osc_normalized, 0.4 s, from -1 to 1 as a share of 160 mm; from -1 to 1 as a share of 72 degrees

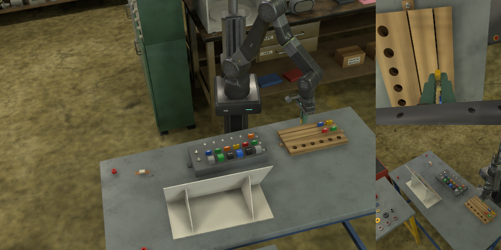R 419 302 86, 0 0 -100, -97 -24 0, 8. Base. Camera 1976 -102 1406, -76 -8 -64, -2 100 -9

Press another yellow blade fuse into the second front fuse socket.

[0.110, -0.441, 0.169, 0.000, 0.000, 0.000, 1.00, 0.000, 0.000, 0.000]
